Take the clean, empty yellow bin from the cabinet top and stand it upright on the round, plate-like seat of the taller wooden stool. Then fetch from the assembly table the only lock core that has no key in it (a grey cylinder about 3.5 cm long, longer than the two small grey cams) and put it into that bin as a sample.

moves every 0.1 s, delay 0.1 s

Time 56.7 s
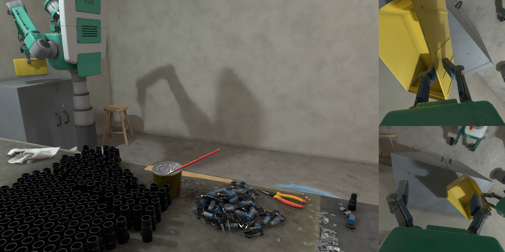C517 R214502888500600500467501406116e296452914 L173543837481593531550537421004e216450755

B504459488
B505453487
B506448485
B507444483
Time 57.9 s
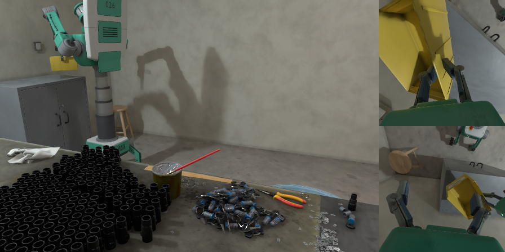C517 R253503972500600500453500412116e337452984 L205543928486593533537536414004e234450839

B507434481
B507438482
B507442483
B506447485
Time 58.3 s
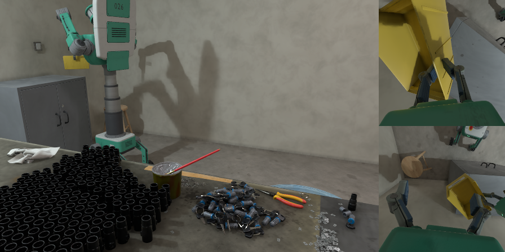C517 R271503999500600500448500415116e355451999 L220543961487593534532536412004e244449870

B505453487
B505460488
B504467490
B503474492
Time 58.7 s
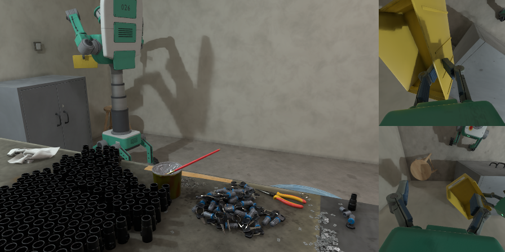C517 R285503999500600499444499417116e369451999 L233543985489593534529536411004e252449892

B502482495
B501490497
B501495497
B505493491
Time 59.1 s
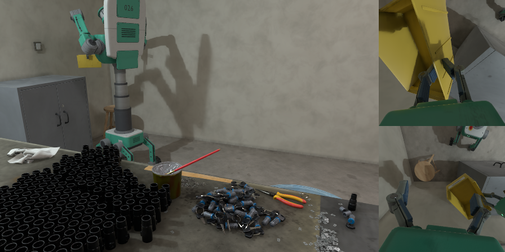C517 R291503999500600499443500418116e375451999 L238543994489593534527536411004e256449900

B511485479
B517475467
B522465456
B526457446
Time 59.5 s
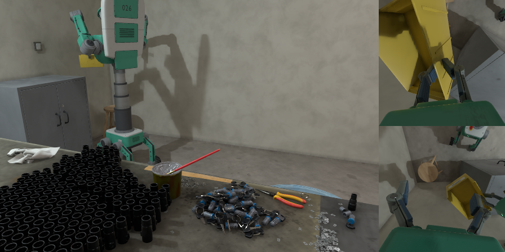C517 R297502999501600501438501421116e383452999 L242542999492593536522537410004e256450913

B530451438
B532448432
B534446428
B534445426
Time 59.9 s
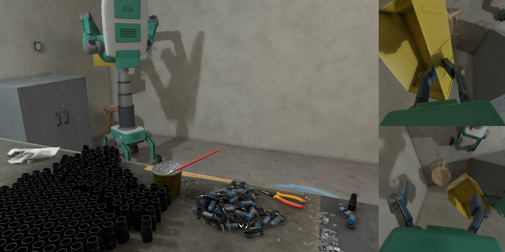C517 R327503999500600500425500434116e411452999 L266543999498593536505536407004e263450953

B534445427
B532447431
B531450434
B527455441
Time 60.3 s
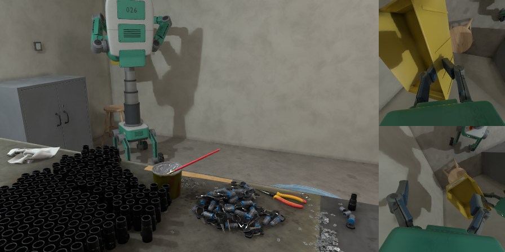C517 R366503999500600500412500452116e443452999 L302543999506593535485536408004e278450996

B523463451
B519471462
B514480473
B507490485
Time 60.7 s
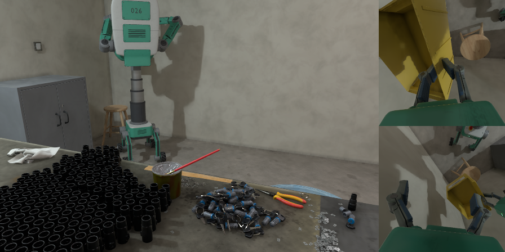C517 R398503999499600499406499466116e467451999 L333543999511593534470536411004e293449999

hold
hold
hold
hold
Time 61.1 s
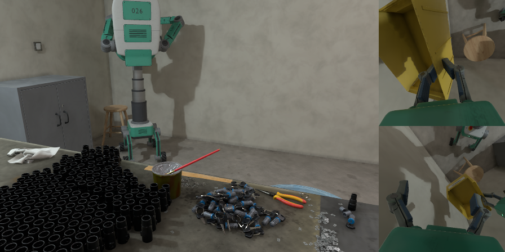C517 R401503999500600500405500468116e470451999 L336543999512593534468536412004e295449999

hold
hold
hold
hold
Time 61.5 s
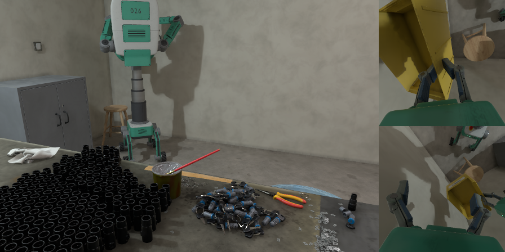C517 R402503999500600500405500468116e471451999 L337543999512593534468536412004e296450999

hold
hold
R499498498 L492507496
L485518493
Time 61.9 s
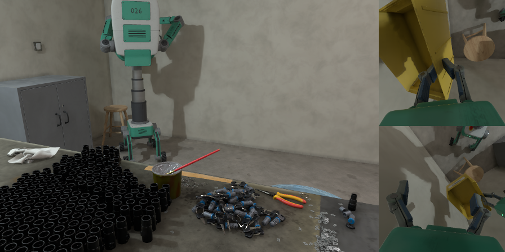C517 R402503999500600500405500468116e471451999 L337543999512593534468536412004e296449999

L478529491
L473535490
L471539489
L470539488
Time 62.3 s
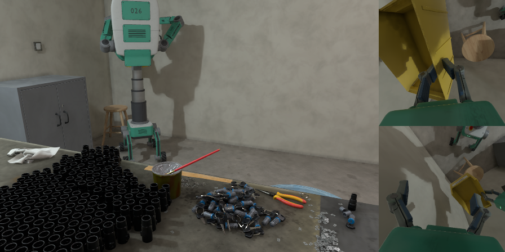C517 R402503999500600500405500468116e471452999 L328555999513593534468537412004e293452999

R499498498 L470540488
L470539489
L470539489
L470539488
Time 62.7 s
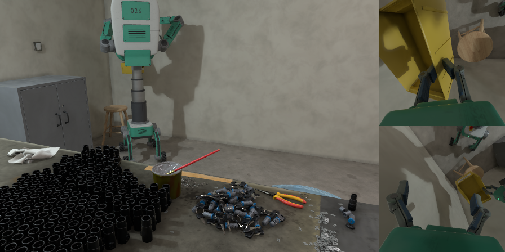C517 R402503999500600500405500468116e471452999 L315574999513593534468537412004e289458999

L470539488
L470540488
L470540489
L470539489
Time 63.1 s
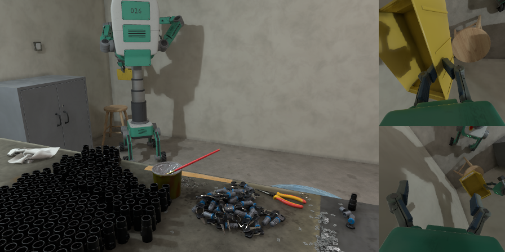C517 R402503999500600500405500468116e471452999 L303592999513593534468536412004e283468999

L470539489
L470539489
L470540489
L470539489e480537507
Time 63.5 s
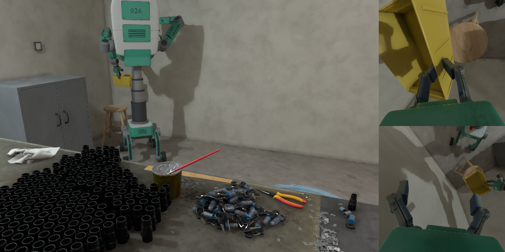C517 R402503999500600500405500468116e471452999 L290611999513593534468536412004e276482999

L470539489e480539505
L470539489e477540502
L470540489
L470539489
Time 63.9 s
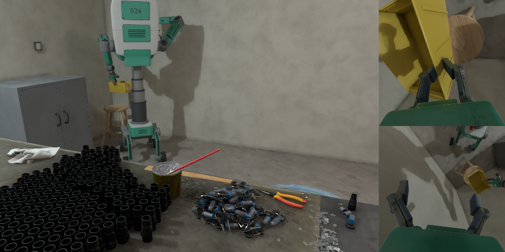C517 R402503999500600500405500468116e471452999 L277629999513593534468536412004e266498999

L471540489
L473541490
L479544492
L486546494
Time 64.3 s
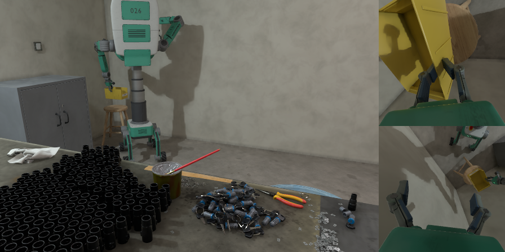C517 R402503999500600500405500468116e471452999 L264648999513593534468536412004e254517999

L494543497
L499537498
L500526499
L500516499
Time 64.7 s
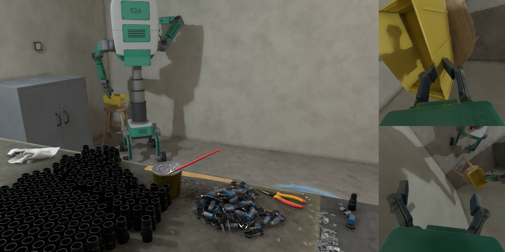C517 R402503999500600500405500468116e472452999 L260668999512593533468536412004e249538999

L501509500
L502507500
L501503500
hold
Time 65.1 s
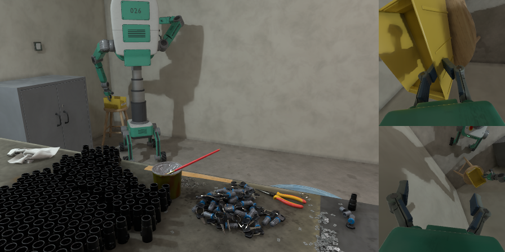C517 R402503999500600500405500468116e471452999 L260674999512593534468536412004e249546999

hold
L501502498
L500498499
hold
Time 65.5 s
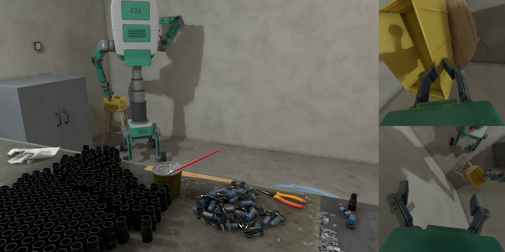C517 R402503999500600500405500468116e471452999 L260674999513593534468536412004e248547999

hold
hold
hold
L500497499
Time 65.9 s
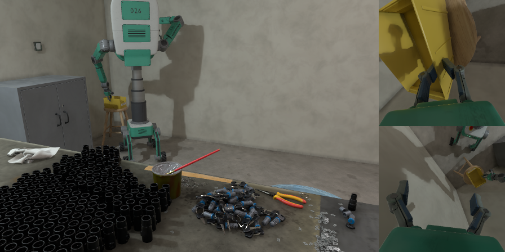C517 R402503999500600500405500468116e471452999 L260674999512593534468536412004e248547999

hold
hold
hold
hold
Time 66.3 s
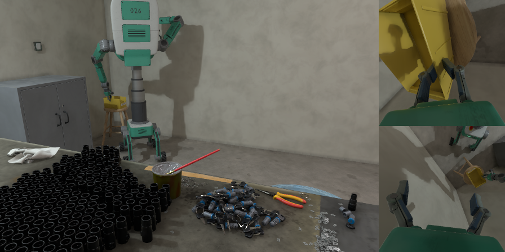C517 R402503999500600500405500468116e471452999 L260674999512593534468536412004e248546999

hold
L500498499500500500540
L501498499500500500540
L501498498501500500540
L501498498501500500539
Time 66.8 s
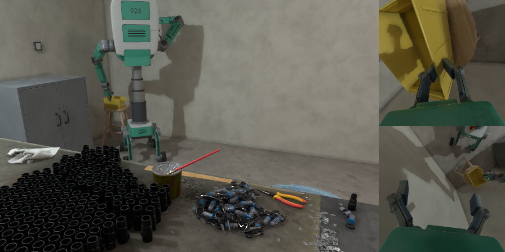C517 R402503999500600500405500468116e471452999 L260674999512593534468536412011e249546999

hold
hold
L501496498
L502487498
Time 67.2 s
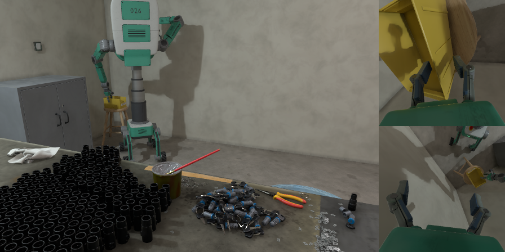C517 R402503999500600500405500468116e471452999 L260674999512593534468536412050e249546999

L502475498
L501461498
L497452493499500500500
L490451485497500500500
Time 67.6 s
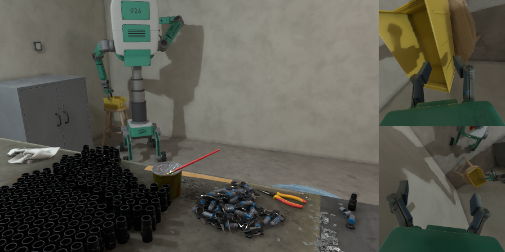C517 R402503999500600500405500468116e471452999 L260665999512593535468537412050e251534999

L483455476496499500500
L479459470496498501500
L477461467496498501500
L476463466495499500500
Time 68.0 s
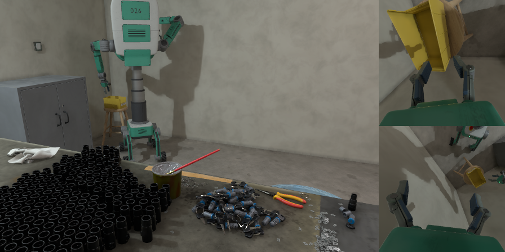C517 R402503999500600500405500468116e471452999 L254645999510595531470532410050e247511999

L475464466495499500500
L474464465495498501500
L476464465496498501500
L476463466496499501500
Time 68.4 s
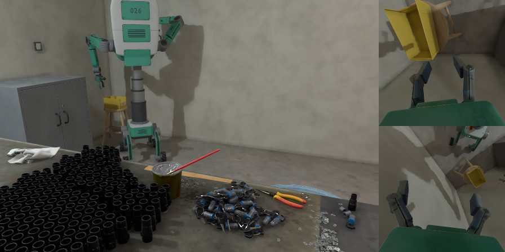C517 R402503999500600500405500468116e471452999 L243629999508596525472526408050e238494999

L475463466495499501500
L475464466495499501500
L475463465495498501500
L475463466495498501500e481472452
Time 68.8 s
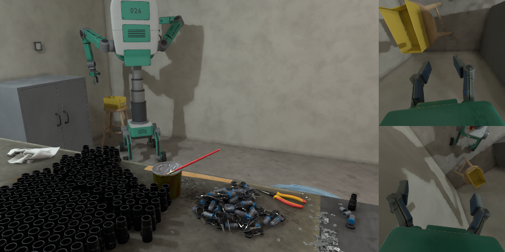C517 R402503999500600500405500468116e471452999 L232614999506598519473520406050e230478999

L475463466495498501500e482475448
L475463466495499502500e485477446
L475463466495499502500e489479446
L476464466495498501500
